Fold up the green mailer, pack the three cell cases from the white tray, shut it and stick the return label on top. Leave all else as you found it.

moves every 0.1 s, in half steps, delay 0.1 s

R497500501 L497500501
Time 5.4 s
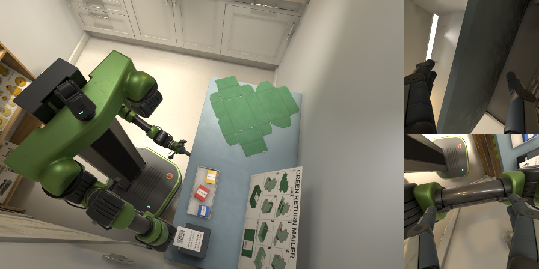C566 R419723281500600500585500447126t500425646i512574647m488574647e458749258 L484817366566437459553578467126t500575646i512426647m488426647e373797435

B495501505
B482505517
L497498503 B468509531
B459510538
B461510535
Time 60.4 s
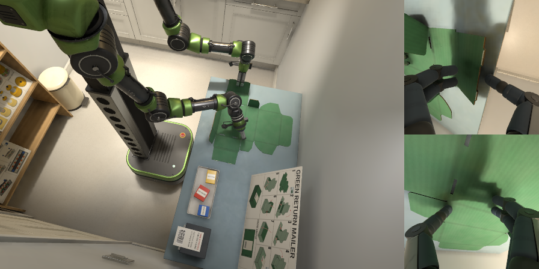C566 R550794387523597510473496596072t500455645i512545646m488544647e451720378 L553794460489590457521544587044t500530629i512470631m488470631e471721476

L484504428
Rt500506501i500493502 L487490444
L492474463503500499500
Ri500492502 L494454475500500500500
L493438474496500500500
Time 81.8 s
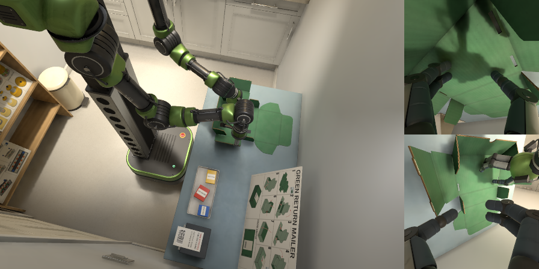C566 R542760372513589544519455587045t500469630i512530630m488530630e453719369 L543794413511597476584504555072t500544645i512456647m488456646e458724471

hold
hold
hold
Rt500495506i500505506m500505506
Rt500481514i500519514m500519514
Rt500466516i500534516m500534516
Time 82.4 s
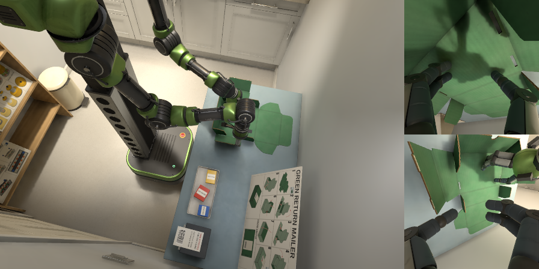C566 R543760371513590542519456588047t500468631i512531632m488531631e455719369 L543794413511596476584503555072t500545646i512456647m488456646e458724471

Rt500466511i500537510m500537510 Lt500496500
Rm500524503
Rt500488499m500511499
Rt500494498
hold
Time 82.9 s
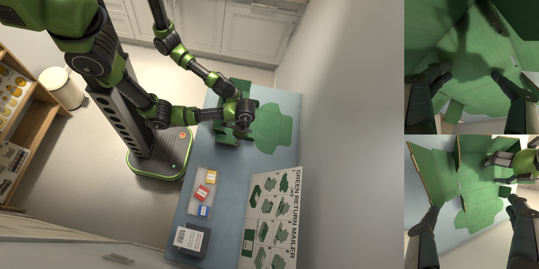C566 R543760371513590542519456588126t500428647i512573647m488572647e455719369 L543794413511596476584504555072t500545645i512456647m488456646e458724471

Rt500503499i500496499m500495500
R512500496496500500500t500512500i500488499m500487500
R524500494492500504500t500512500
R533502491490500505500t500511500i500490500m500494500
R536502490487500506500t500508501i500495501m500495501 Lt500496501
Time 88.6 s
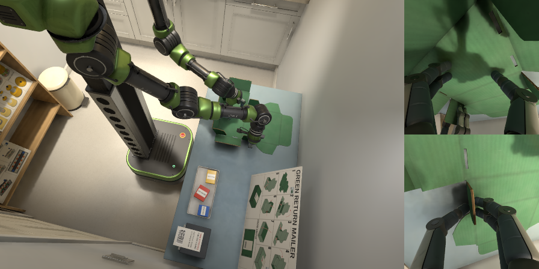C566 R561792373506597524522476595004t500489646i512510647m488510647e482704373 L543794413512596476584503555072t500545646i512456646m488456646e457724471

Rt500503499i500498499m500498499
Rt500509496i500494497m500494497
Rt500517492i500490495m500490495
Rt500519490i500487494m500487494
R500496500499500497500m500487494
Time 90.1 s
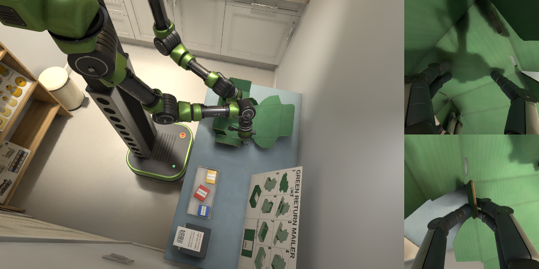C566 R556786374528594518516477596000t500492644i512507646m488507646e460717374 L543794413511597477584503554072t500545645i512456646m488456646e457724471

R455492513493500472500 Lt500499501
R455496513495500473500
R455502513495500473500 Lt500500501
R458508510496500477500
R462512510497500480500m500488495
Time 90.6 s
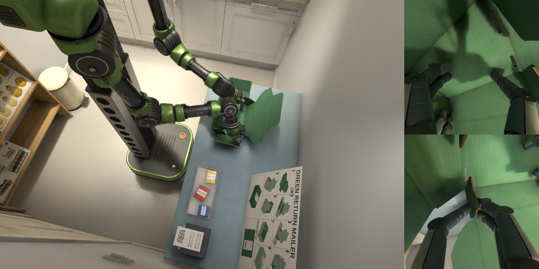C566 R549785376546588514512478597000t500492644i512507647m488506646e442722374 L543794413512597477584503554071t500544646i512456646m488456646e457724471

R469514508497500486500 Lt500501501
R474514507497500490500
hold
R488510504 Li500508501
hold
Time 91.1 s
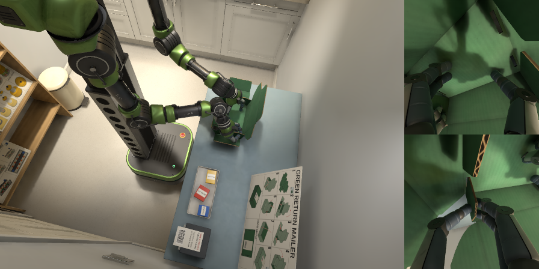C566 R544786377555583512511480597000t500493644i512507647m488507646e432724373 L543794413512596477584503554071t500544646i512457646m488456646e457724471

Lt500501500
Rt500516493i500484492m500487494
Li500507501
hold
R492510504
R488512504 L498520506i500506502
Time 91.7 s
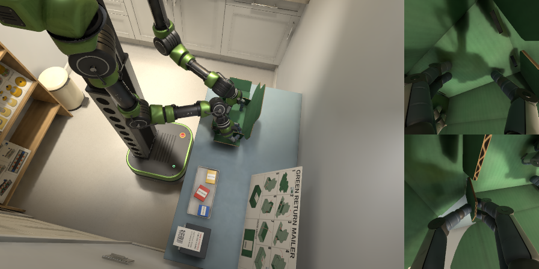C566 R544786377555583511510480597000t500493644i512507647m488507646e432724373 L543794413511596476584503554071t500545645i512457646m488456646e458724471

R485514505 L498500506500500500500t500501501
R483514505 L497476508500502500500
R485512505 L497452508
L497426508501504498500i500503500
L491404518501500498500t500500499i500496499
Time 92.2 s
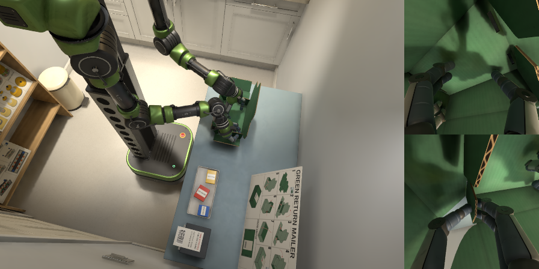C566 R543786377555583512511479597000t500493644i512508647m488507646e430724372 L543790414511597476584504554069t500546646i512462648m488456646e457724472

L489392530500496500500i500494498
L489382541500494500500
L490384545499490502500
L493408553495482507500i500498500
L496438558489472513500
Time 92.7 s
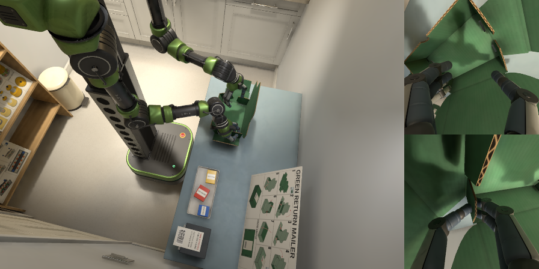C566 R542786378555583512510479597000t500493644i512508647m488507646e429724372 L542769420512596476582504556072t500546645i512457646m488456646e453724475

Rt500514493i500483491 L500462564485464518500
L501474566482460521500
L503478567482458521500
L503478567481458523500
L503478567484458522500
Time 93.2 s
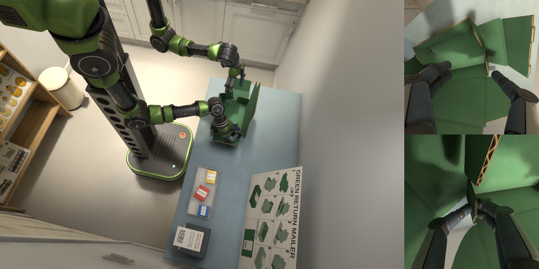C566 R542786378555583512510479597000t500493644i512508647m488507646e429724372 L542761432507594468565520573073t500546645i512456647m488456646e452724477

L501478566484458522500
L501478566484458522500
L500478564482460521500
L500484547488472515500
L500492528493484508500
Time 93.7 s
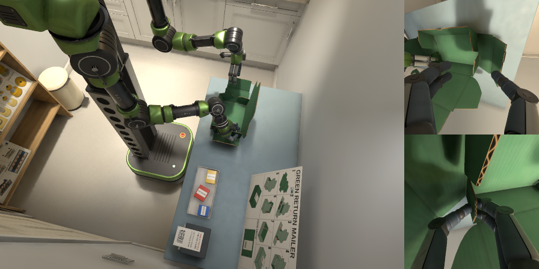C566 R542786378555583512510479597000t500493644i512508647m488507646e429724372 L542757445504591458538538584073t500546645i512456647m488456646e454724477

hold
L499498502
Ri500482490
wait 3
L496500500
hold
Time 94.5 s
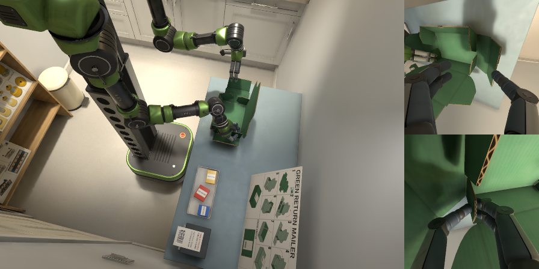C566 R542786378555583512510479597000t500493644i512507647m488507646e429724372 L543756447504590456533540585073t500546645i512456647m488456646e454724477

hold
hold
L497498501
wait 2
Rt500513494m500486494
Lt500501501i500499501m500498501
Lt500508502i500491502m500491502
Lt500518502i500481502m500485502
Lt500524500i500479500m500476500
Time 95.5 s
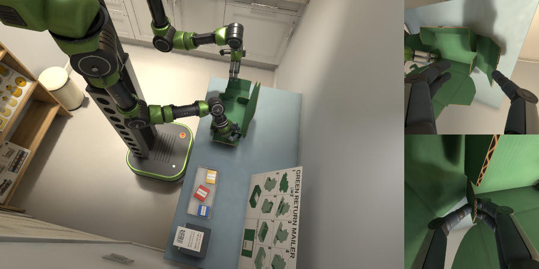C566 R542786378555583512510479597000t500493644i512507647m488507646e429724372 L542756447504590456533540585078t500548646i512453648m488453647e454724477

Lt500521498i500479498m500482499
Lt500513498m500485498
hold
hold
hold
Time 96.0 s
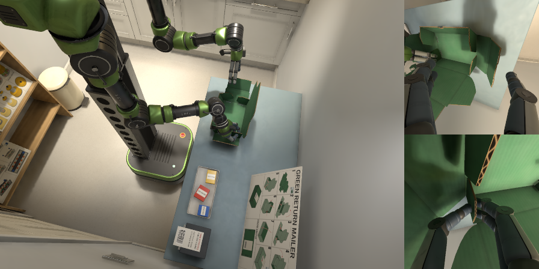C566 R542786378555583512510479597000t500493644i512507647m488507646e429724372 L542756447504590456533540585126t500575645i512427647m488426647e454724477

L496502494495492502500t500491500i500508500m500509500
Ri500481489 L492506488490484505500t500488500i500512500m500512500
L488508485485478505500t500488500i500511500m500511500
L488510487483476505500t500489499i500510499m500510499
L488510487483476505500t500489500i500510500m500511500
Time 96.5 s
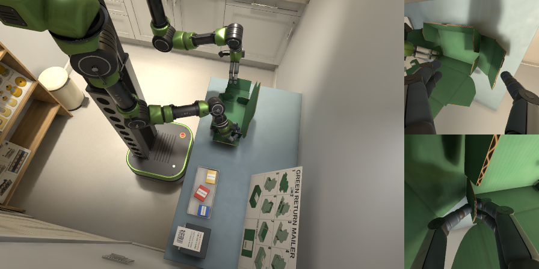C566 R542786378555583512510479597000t500493644i512507646m488507646e429724372 L541757446506588452525545586107t500563646i512439647m488438647e453724477

L488510487485476507500t500489500i500511500m500511500
L486508486485474507500t500488500i500512500m500512500
L486508486485474507500t500488500i500511500m500512500
L487506489485474507500t500488500i500511500m500512500
L487506489484474509500t500488500i500512500m500512500
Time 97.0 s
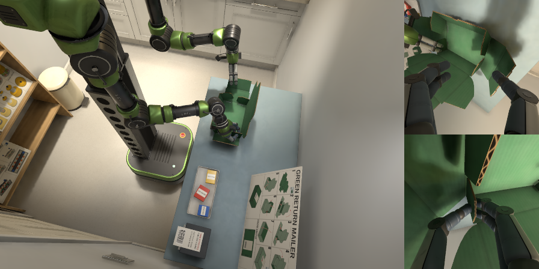C566 R542786378555583512510479597000t500493644i512507646m488507646e429724372 L539759443511582444509555583073t500545646i512455647m488455647e450724478

L486506491486474510500t500488500i500512500m500512500
L486508491486474510500t500488500i500512500m500512500
L486508491486474508500t500488500i500512500m500512500
L488508493486474508500t500499500i500501500m500501500
L488506493488476510500t500492498i500507499m500507499
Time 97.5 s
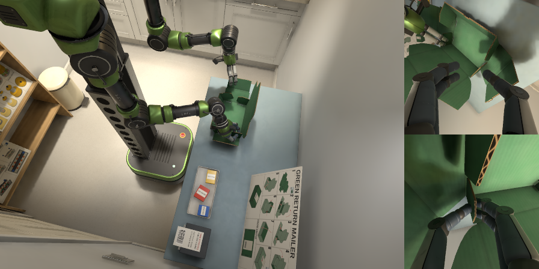C566 R542786378555583512510479597000t500493644i512507646m488507646e429724372 L537761441517577439491563577038t500528646i512472647m488472647e447724479

Rt500512495m500486493 L487506495488474510500t500496500i500504500m500504500
L487506495488474510500i500506500m500505500
L485506494488474510500t500498500i500503500m500503500
L485506494489474513500t500488496i500510497m500510497
L485506494489474513500t500499500i500501500m500501500
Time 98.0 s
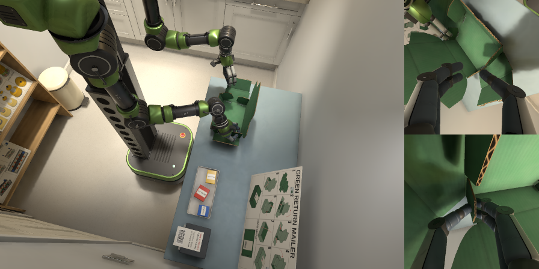C566 R542786378555583512510479597000t500493644i512507646m488507646e429724372 L535762440523573436473568568029t500523645i512477647m488477647e444724480

L487508495489474513500t500502501
L486508497489474513500i500497501
L486508497489476513500
L484508498491476514500
L484508498491474514500
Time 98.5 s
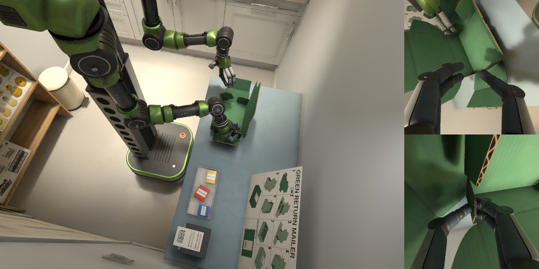C566 R542786378555583512510479597000t500493644i512507646m488507646e429724372 L532763439528571435456569557027t500523645i512478646m488478647e441724480

L483508500493474514500
L483506500493474514500
L483506500493476514500
L483508500492476516500
L483508500492476516500
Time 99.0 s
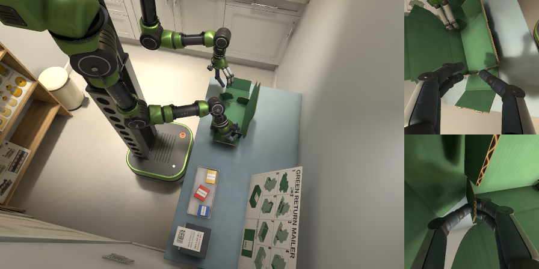C566 R542786378555583512510479597000t500493644i512507646m488507646e429724372 L530765439532570437440567544027t500523645i512478646m488478647e438724480

L480508501492474516500
L480508501492474516500
L480508501492474516500
L480508501494476517500
L478508502494476517500
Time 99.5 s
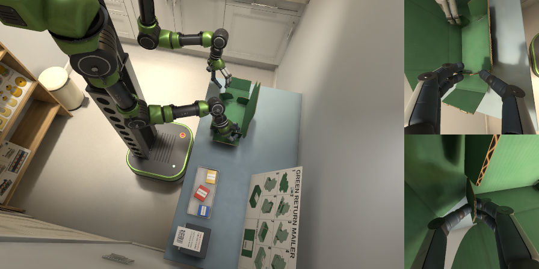C566 R542786378555583512510479597000t500493644i512507646m488507646e429724372 L526767439535571439427561529027t500523645i512478646m488478647e435723481

L478508502496476518500
L478508502496476518500
L478512501495478519500
Ri500480488 L481528495498486518500
L485544488500496517500
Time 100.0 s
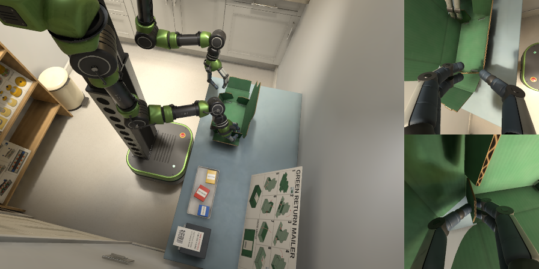C566 R542786378555583512510479597000t500493644i512507646m488507646e430724372 L522769439536573442416552514027t500523645i512478646m488478647e432723481

L487558483501502515500
L492564480501506513500
L500566470502506511500
L510566461
L510548467501502503500
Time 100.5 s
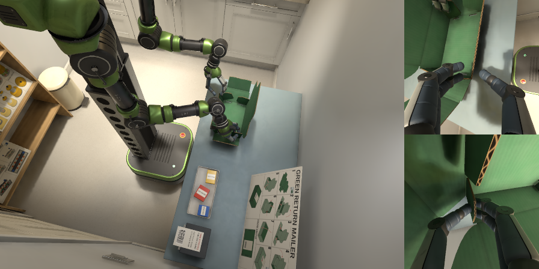C566 R542786378555583512510479597000t500493644i512507646m488507646e429724372 L521781435528577442411544516028t500523645i512478646m488478647e436723481

L508528479
hold
hold
hold
hold
Lt500495500i500505500m500505500
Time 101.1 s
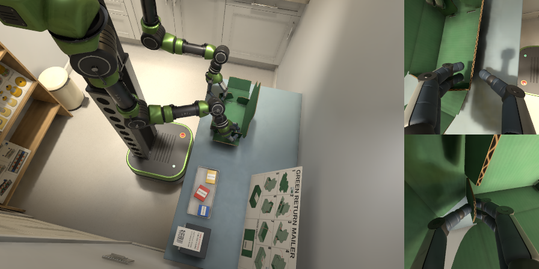C566 R542786378555583512510479597000t500493644i512507646m488507646e429724372 L522785432527577442411543516028t500523645i512478646m488478647e439724481

hold
Lt500495500m500505500
Lt500495500i500505500m500505500
Lt500495500i500505500m500505500
Lt500495500m500505500
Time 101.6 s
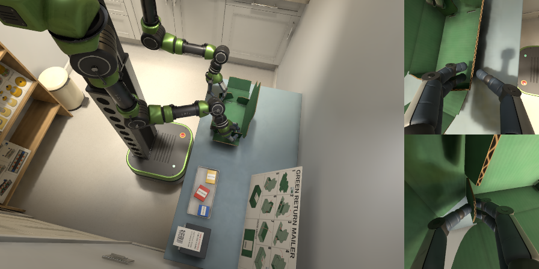C566 R542786378555583512510479597000t500493644i512507646m488507646e429724372 L522786432527577442411543516015t500516646i512484646m488484647e440724481

Lt500495500i500505500m500505500
Lt500495500i500505500m500505500
Lt500495500i500505500m500505500
Lt500495500i500505500m500505500
Lt500497500i500505500m500505500
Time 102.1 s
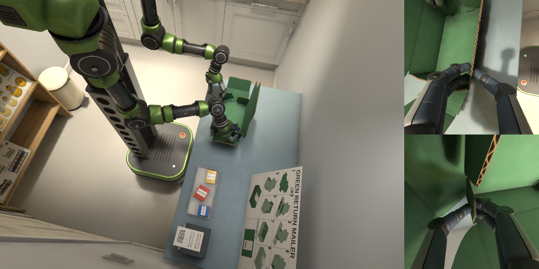C566 R542786378555583512510479597000t500493644i512507646m488507646e429724372 L522785432527577442411543516001t500509646i512491647m488491647e440724481

Lt500496498i500502499m500503498
Lt500489494i500507496m500508495
Lt500483490i500512493m500513493
L503496499502502505500t500482490i500514493m500515493
L511494498504506512500
R493512502 L519492494508508514500
R491512501 L524494494507508509500
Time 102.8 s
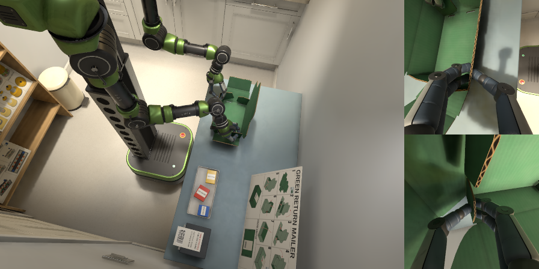C566 R542786378555583512510479597000t500493644i512507646m488507646e429724372 L523785432523579443410540518000t500507644i512492646m488492646e441724480

R489514502 L526496493507506505500
L526496493
R491512501 L522498493
Lt500484492i500516492m500513494
hold
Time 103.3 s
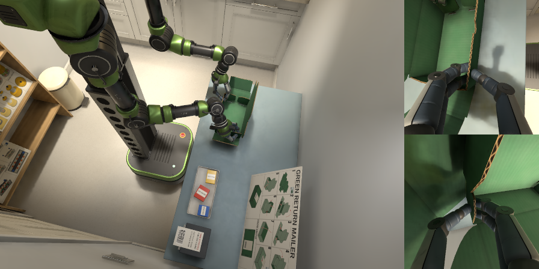C566 R542787378555583511510479597000t500492644i512507646m488507646e429724372 L528785431519581445409536522000t500506644i512491647m488493646e450724478

hold
hold
R493512502491506501500
R492512504484514498500
R493512506475520497500
R494510504474524497500
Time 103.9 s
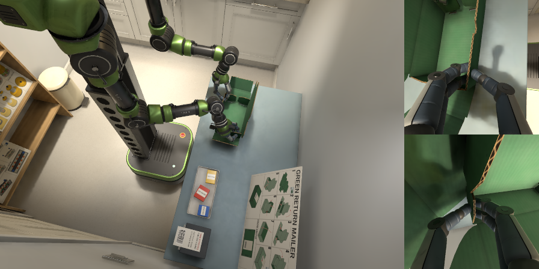C566 R541787378556583507513483598000t500492644i512507646m488506645e429724373 L528785431519582445409536523000t500506644i512491647m488493646e451724478

R494510504475522493500
R495510502476518489500m500488495 L500500494
R493510502477514487500 Lt500485492i500518491
R493512502480512484500
R493512502482510480500
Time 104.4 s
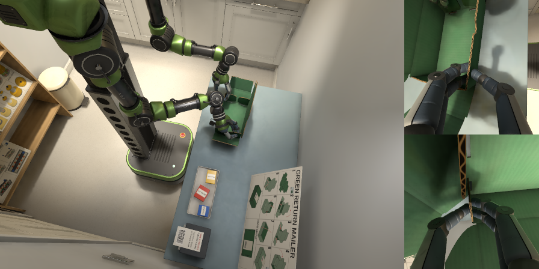C566 R541787379561578486526498597000t500492645i512506645m488506646e433724375 L528785431519582445409536523000t500506644i512491647m488493646e451724478

R493512502484506475500
R496510500489504479500
hold
hold
Ri500483491
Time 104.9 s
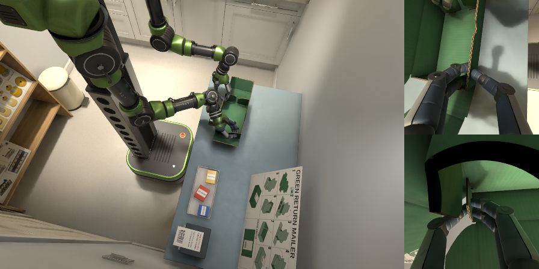C566 R541787379570567475531503595000t500491645i512505645m488506646e432724375 L528785430519581445409536523000t500506644i512491646m488493646e451724478

hold
hold
R501510498500500504500t500512495i500487493m500491496
R503516497501500509500t500510496i500490495m500493497
R505522498503500514500t500509497i500492496m500495498
R505528498505500517500t500508497i500493497m500496498 Lt500486493
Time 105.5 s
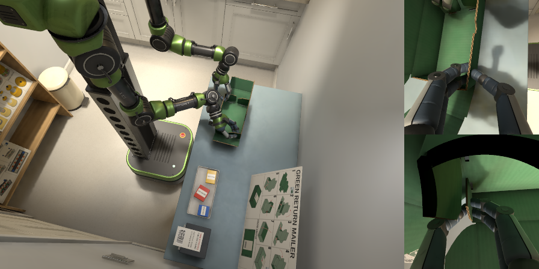C566 R541788379569568475531503595000t500490645i512505644m488505646e433724376 L528785430519581445410536522000t500506644i512491646m488493646e451724478

R506534496506500519500t500508497i500495498m500497499
R504532495505500521500t500508497i500496499m500498499
R508524495505500521500t500507497
R510516495506498519500i500496499
R508510495503498514500m500498500
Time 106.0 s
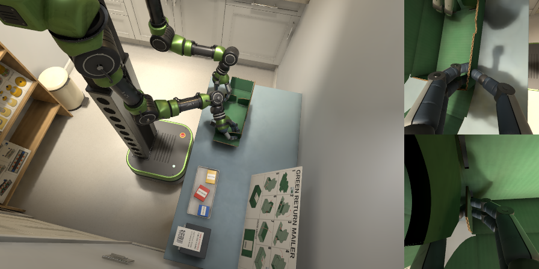C566 R542792378560577477531504595000t500490646i512505645m488506645e438723377 L529785430519581445410536522000t500507644i512491646m488493646e451724478

Rt500506498i500496499
hold
Li500519490
Rt500506498
hold
Lt500489495i500515493m500509496
Ri500496499 Lt500496499i500505498m500503499
L498500499t500501500i500499500m500499500
L497500497t500502500i500498500m500498500
L497500497500500500500t500503500i500497500m500497500
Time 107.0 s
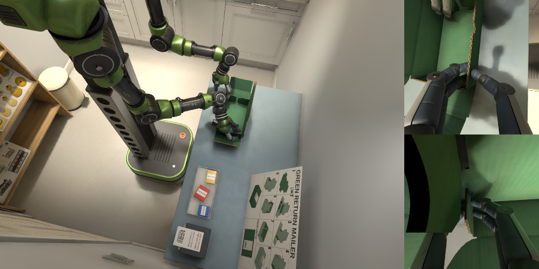C566 R543793378558579479530504595000t500490646i512506646m488507647e440723377 L528785430519581445410536522000t500508644i512489647m488492647e451724478

L498498495t500504500i500497500m500496500
L498498495t500514501i500488500m500487500
L498498495500498500500i500491500
L498498495m500491500
hold
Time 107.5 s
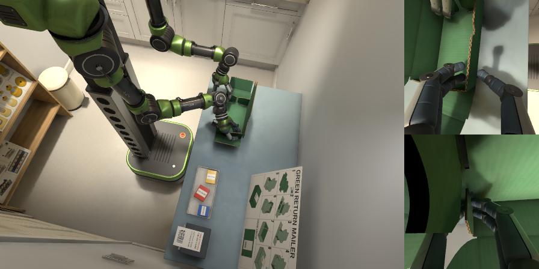C566 R543793378557579479530504595000t500490646i512506646m488507647e440723378 L528785429519581445409536522024t500521645i512479647m488480646e451724478

L496496499
L494480511498498495500
L491460524498494489500
L489444534496492482500
L488438538495492479500t500504500i500496499m500496500
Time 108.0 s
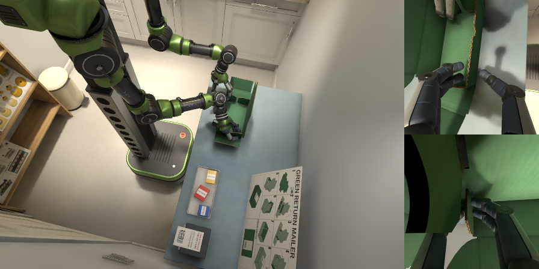C566 R544793378557579479530504595000t500490646i512506646m488507647e440723378 L528781431523580445410539520028t500523645i512478647m488478647e448724479

L498446535496504475500t500513500i500488499m500488500
L509458529500520472500t500518500i500483500m500482500
L519466524504532472500
L521472523507538470500
Rt500506497i500497499m500496498 L521472525508538471500
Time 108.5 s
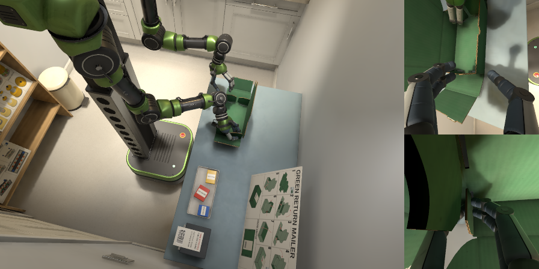C566 R543793378557579479530504595000t500491646i512506646m488507647e440723378 L529772437531575441420554527060t500540646i512462647m488462647e440724480

L516474527508540471500m500499500
L513474528510540474500
L510474531512542474500
L509476533513542475500
L508476535515542478500
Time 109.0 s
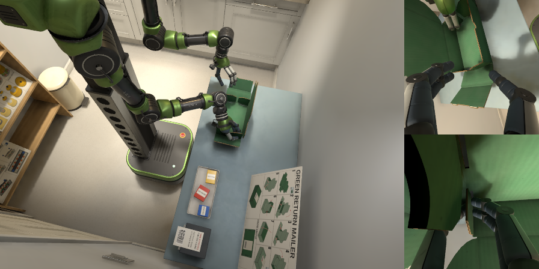C566 R544793378557579479530504595000t500491645i512506646m488507646e440723378 L532767443528573437442565550064t500541645i512461647m488460647e441724480

L505478538516542478500
L504478540518542481500
L499478542519542483500
L501482545518544485500
L516498549512544485500
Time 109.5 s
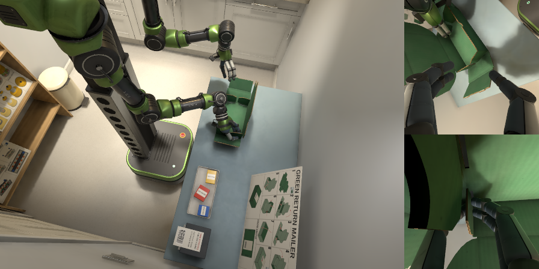C566 R544793378557579479530504595000t500491645i512507646m488507646e440723378 L533762451520576438469564570064t500541645i512461647m488460647e443724479

L533516550503546486500
L547532551496546488500
L555536552491548490500
L557538553491548490500
L557538553489548490500
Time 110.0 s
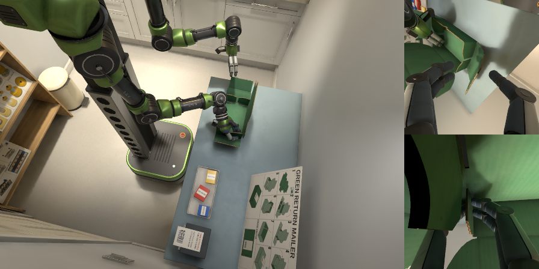C566 R544793378557579479530504595000t500491645i512507646m488507646e440723378 L540766460506575434498566575064t500541645i512461647m488460647e450724479

L558538551489548490500
L555536548491544490500
L538526535495532492500
L520514520
hold
